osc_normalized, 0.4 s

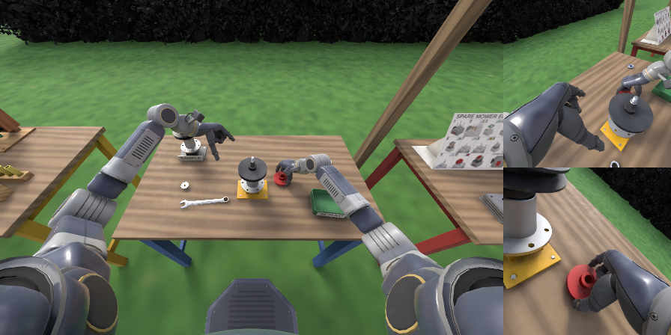R 593 -146 817, -6 14 -99, 91 42 0, 50, tips 15 4 125, 15 92 126, 7 45 62, -10 43 55, -22 42 51. L 586 104 1023, -21 -44 -87, -90 43 0, 70, tips 15 11 123, 16 -105 124, 6 -44 79, -10 -40 66, -22 -39 60. Base. Head 0 50. Camera 111 0 1474, 64 0 -77, 0 -100 0

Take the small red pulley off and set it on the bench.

[0.000, 0.000, 0.000, 0.000, 0.000, 0.000, 0.28, 0.000, 0.000, 0.000, 0.000, 0.000, 0.000, 0.000, 0.000, 0.000, 0.000, 0.000, 0.000, 0.000, 0.000, 0.000, -0.017, -0.036, -0.011, 0.000, 0.000, 0.000, -0.34, 0.000, -0.051, 0.004, -0.006, 0.052, 0.007, -0.002, 0.012, -0.023, 0.000, 0.000, 0.000, 0.000, 0.000, 0.000, 0.000, 0.000, 0.000, 0.000, 0.000]
